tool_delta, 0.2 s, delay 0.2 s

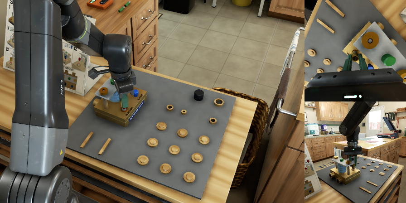R -103 752 753, 0 100 0, -35 0 94, 20. Base. Camera 1677, 0 71 71, 100 1 0

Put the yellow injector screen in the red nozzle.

R500500515500500500494
